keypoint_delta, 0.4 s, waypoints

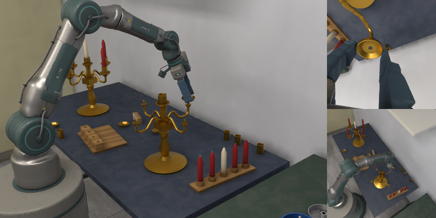R 82 569 1518, 35 93 11, 8 -15 98, 54. Base. Camera 841, -2 39 92, 100 5 0

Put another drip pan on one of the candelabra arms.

R500509500500499509498502490 B500500500
